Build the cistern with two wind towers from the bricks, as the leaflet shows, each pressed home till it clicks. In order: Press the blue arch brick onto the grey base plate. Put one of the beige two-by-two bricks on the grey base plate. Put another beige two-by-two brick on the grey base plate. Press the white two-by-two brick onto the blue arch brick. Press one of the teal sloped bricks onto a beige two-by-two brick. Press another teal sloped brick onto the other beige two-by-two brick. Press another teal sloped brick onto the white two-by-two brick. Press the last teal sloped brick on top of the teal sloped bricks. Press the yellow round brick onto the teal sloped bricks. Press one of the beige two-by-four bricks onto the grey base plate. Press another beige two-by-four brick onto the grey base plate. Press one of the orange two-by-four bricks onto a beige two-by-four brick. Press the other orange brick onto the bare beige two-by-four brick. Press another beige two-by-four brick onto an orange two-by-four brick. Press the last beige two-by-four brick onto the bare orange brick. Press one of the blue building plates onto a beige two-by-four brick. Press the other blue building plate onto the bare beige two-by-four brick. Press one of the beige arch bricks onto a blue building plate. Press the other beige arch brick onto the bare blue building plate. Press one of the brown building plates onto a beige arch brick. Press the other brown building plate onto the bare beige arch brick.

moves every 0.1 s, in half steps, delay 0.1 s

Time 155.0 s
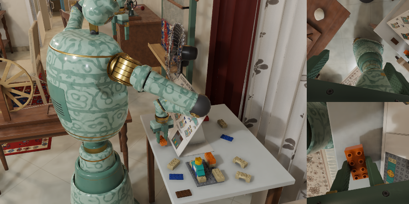C529 R511725549500600500592500539031e545641493 L453617645499600501565501424110e392582675

R552458426498506500500
R553464421498506500500
R557466421500506500500
R559466422500506500500
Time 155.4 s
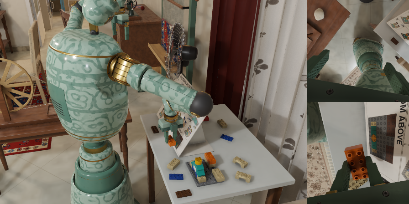C529 R521715534500600500594500535031e541628473 L454616645499600501565501424110e392582675

R562468424498506500500
R566472428498506500500
R571476431500506500500
R575480434500506500500
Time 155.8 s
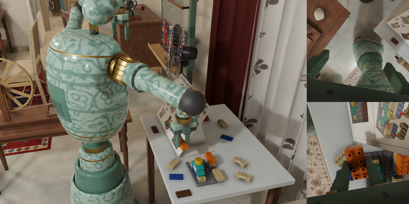C529 R535709518500600500595500531031e531617456 L453616645499600501565501424110e392582675

R577484436498506500500
R580492438498506500500
R580502440500506498500
R579520444500506498500
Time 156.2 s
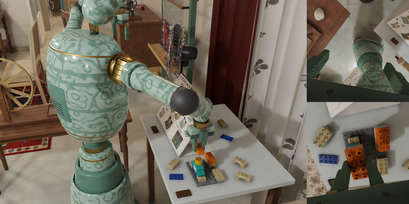C529 R552705504499600500596501527031e524612450 L453616645499600501565501424110e392582675

R575536448498506498500
R563552460
R546560469500502498500
R526552482
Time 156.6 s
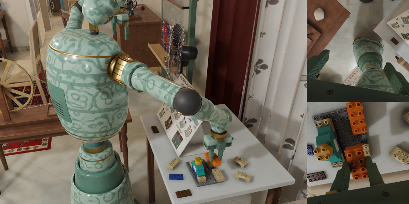C529 R568713493499600500597501523031e528614453 L453616645499600501565501424110e392582675

R507538493
R500520500
hold
hold
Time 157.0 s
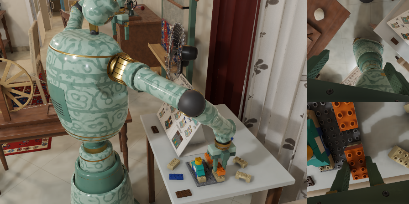C529 R572721491500600500597500522031e531618456 L453616645499600501565501424110e392582675

hold
hold
R499502496500502500500
R499508494
R499510496
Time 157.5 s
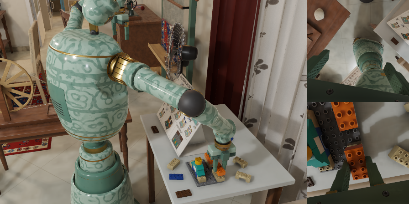C529 R572722491500600500598500522031e531618456 L453616645499600501565501424110e392582675

R500508500
R498508500
R498508500
R500506498
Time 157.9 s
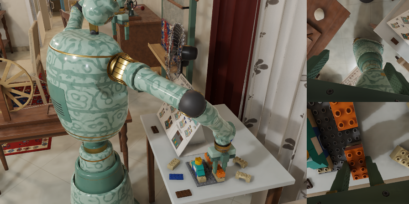C529 R572724490500600500598500522031e531619457 L453616645499600501565501424110e392582675

R502502498
R502500500
R500500502
R498500502
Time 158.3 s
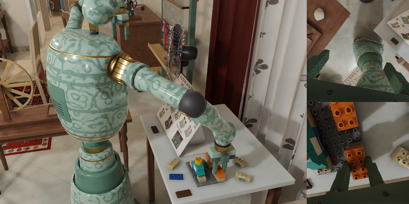C529 R572724490500600500598500522031e532619458 L453616645499600501565501424110e392582675

R496500501
R496500499
R497502496
R500506498
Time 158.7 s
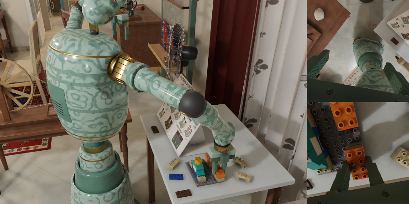C529 R572724491500600500598499521031e532619457 L453616645499600501565501424110e392582675

R502512498
R502518500
R502524498
hold
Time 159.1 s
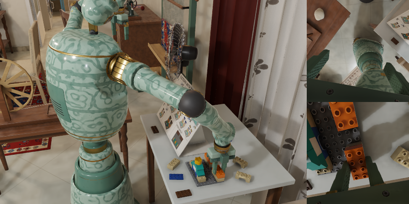C529 R572725491500600500598500521031e532619458 L453616645500600501565501424110e392582675

R500518498
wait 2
R500506498
R500498498500500500512
R500494500
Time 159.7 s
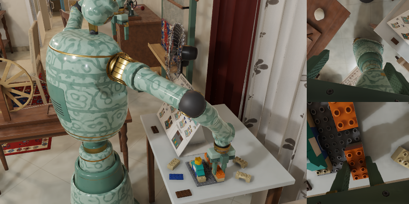C529 R572725491500600500598499521031e532620458 L453617645499600501565501424110e392583675

R500494500
hold
R500496500
R502484500
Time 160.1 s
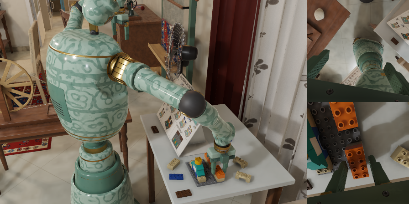C529 R572725490501600500598499521043e532619457 L453616645499600501565501424110e392582675

R500468500
R492442503500504502500
R481424509500510502500
R462422518500518500500
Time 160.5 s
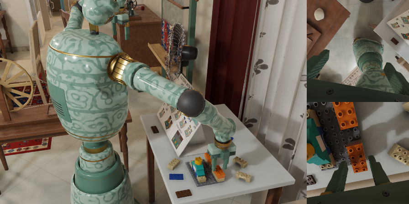C529 R571717491500600500598500520043e529616454 L454616645499600501565501424110e392582675

R439436525500528500500
R422462534500536500500
R413486537500542500503
R409500538500544502500
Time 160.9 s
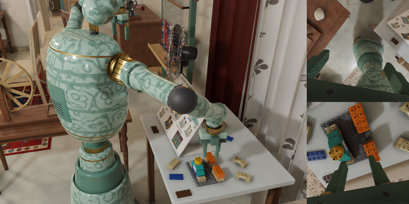C529 R559704496501600500600499501043e522610448 L453616645499600501565501424110e392582675

R407506540500544502500
R411510540500544500500
R414514537500542500500
R426526533502536502500
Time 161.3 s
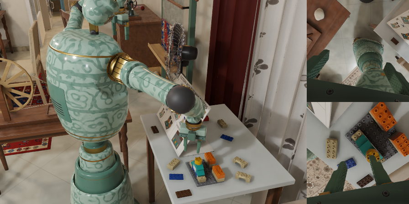C529 R540705504501600500595499468046e521609447 L453616645499600501565501424110e392582675

R437538527502530502500
R450550520500522500500
R461556512500514500500
R479548505
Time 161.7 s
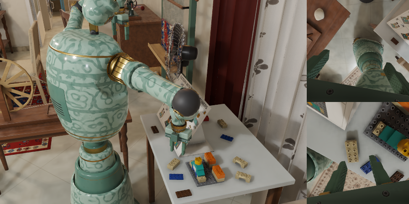C529 R526713510500600500585500448046e527615452 L453616645499600501565501424110e392582675

R490536501500502500500
R498520498
hold
hold
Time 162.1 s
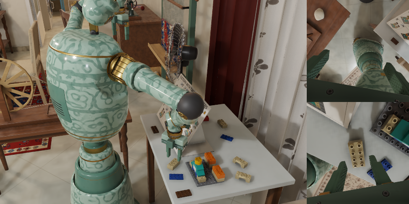C529 R523722511500600500583500445046e530620456 L454616645499600501565501424110e392582675

hold
R498508502500506500500
R498520502500510500500
R498530502500510500500
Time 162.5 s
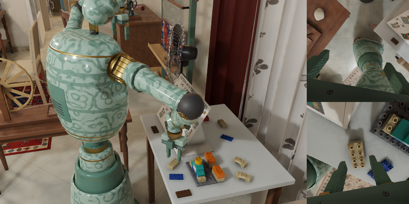C529 R523723511500600500582500443046e530621456 L453616645499600501565501424110e392582675

R500536500500508500500e515518522
R498534500
R500526500
R498514498
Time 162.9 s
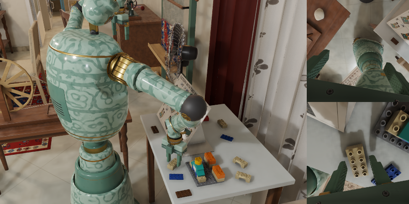C529 R523731511500600500579500439046e533625461 L454616645499600501565501424110e392582675

R500502500500500500460
R500498500500500500460
R500500500500500500466
hold
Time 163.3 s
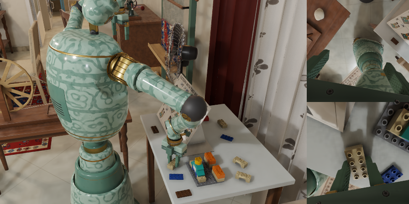C529 R523732511500600500579500439031e534626461 L453616645499600501565501424110e392582675

R500496498
R502482500
R504462499
R508438497500496500500
R517420491500492500500
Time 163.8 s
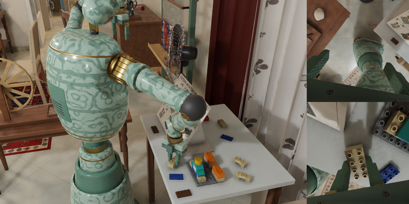C529 R523727511500600500579500439031e533623459 L454616645499600501565501424110e392582675

R536416485500482500500
R555424478500472500500
R574444469500462500500
R587466463500456502500
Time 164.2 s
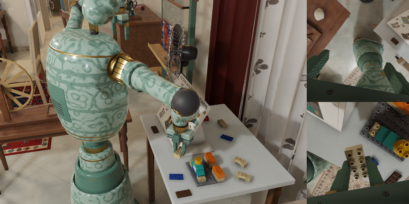C529 R531710508500600500587500450031e524613450 L453616645499600501565501424110e392582675

R595478460500452502500
R595482460500452500500
R591486460498452498500
R589492460498452498500
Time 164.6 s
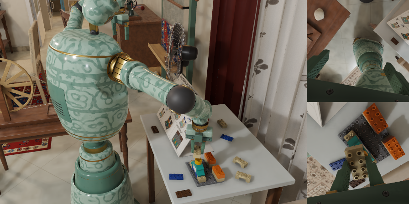C529 R550704500499600501598501483031e521609447 L454616645499600501565501424110e392582675

R580508464500456500500
R566524470500464500500
R547540479500476498500
R528548488500484498500
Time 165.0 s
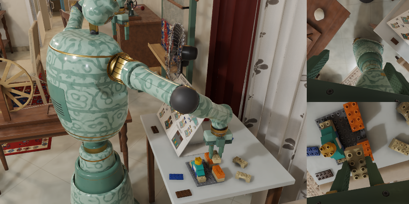C529 R568706492499600500599501515031e525611450 L453616645499600501565501424110e392582675

R511544494
R502536498
R500520498
hold
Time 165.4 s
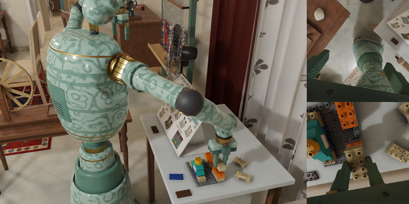C529 R572715491500600500598500521031e529615454 L454616645499600501565501424110e392582675

hold
hold
hold
R498508500
R496516501
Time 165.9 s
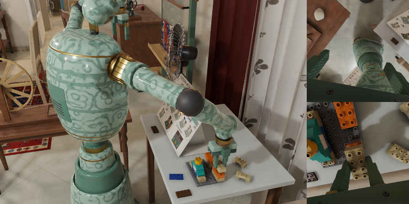C529 R572716490500600500598500521031e529616454 L453616645499600501565501424110e392582675

R498516498
R500510498
R500506498
hold
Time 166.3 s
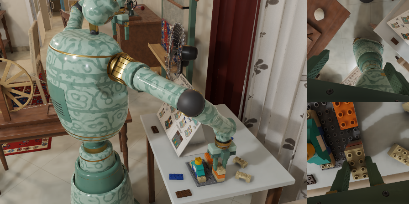C529 R572719490500600500598500521031e530617455 L453616645499600501565501424110e392582675

R500502500500498500500
R500502502
R498502502
R496502501
R496502499
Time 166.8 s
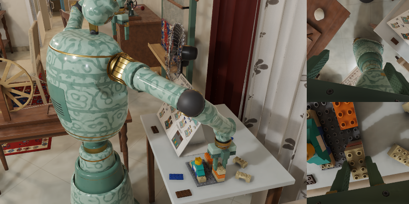C529 R572719491500600500598500522031e530617455 L453616645499600501565501424110e392582675

R497502496
R498508498
R500514500
R500520500
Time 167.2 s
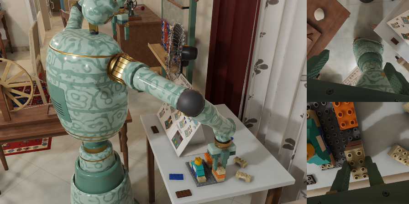C529 R572719490500600500598500522031e530617455 L453616645500600501565501424110e392582675

R500526500
hold
hold
hold
R500508500
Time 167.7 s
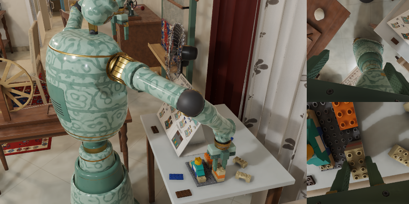C529 R572720491500600500598500522031e530618456 L453617645500600501565501424110e392582675

R500496500500500500512
R500494500
R498492500
R498482500
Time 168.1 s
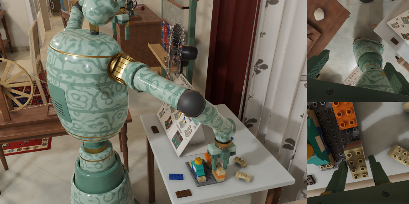C529 R572720490500600500598500522043e530617455 L454616645499600501565501424110e392582675

R502466502
R511444506
R523434517500500502503
R545466534
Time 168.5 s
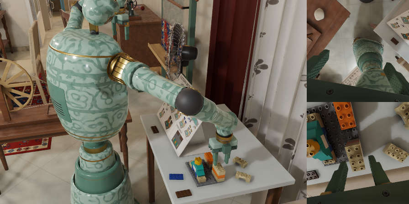C529 R573710492501600500598499522043e528614453 L454616645499600501565501424110e392582675

R564512547498500500503
R568542551e552540565
R559550544e549536570
R541542528
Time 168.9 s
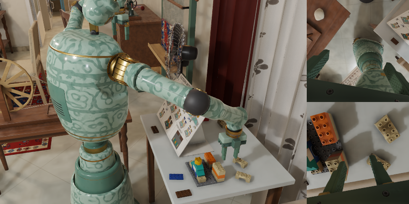C529 R586714501499600500598501522047e536620462 L454617645499600501565501424110e392583675

R518534513
R507520505
hold
hold
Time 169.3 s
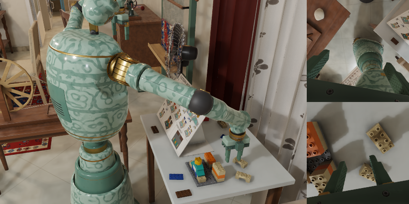C529 R590720504500600500598500522047e540625471 L454616645499600501565501424110e392582675

hold
B502497504
B507489515
B513478528
B518469540
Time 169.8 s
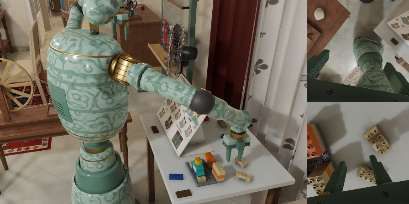C529 R593719507500600500597500523047e544625472 L454616645500600501566501425110e392582674

B520464547
B517467542
R485492483 B511478527
B505493510
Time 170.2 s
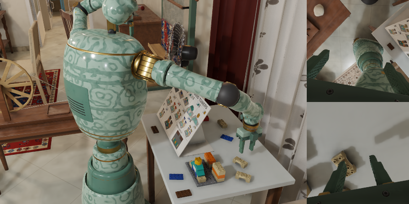C529 R612720523500600500594500535047e565623479 L458616644499600501574502433110e390582665

hold
hold
hold
hold
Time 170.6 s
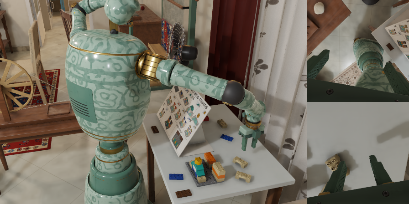C529 R614719525500600500593500536047e568623480 L457616644499600501576501435110e390582663

hold
hold
hold
hold
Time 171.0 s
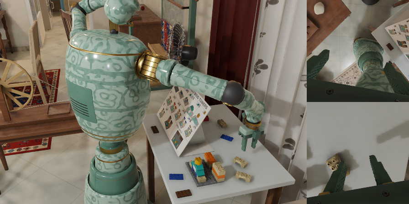C529 R614719525500600500593500536047e568623480 L457616644499600501576501434110e390582664

hold
R494490510 L496504498
R490482528 L496504498500500500500
R484486556500502500500
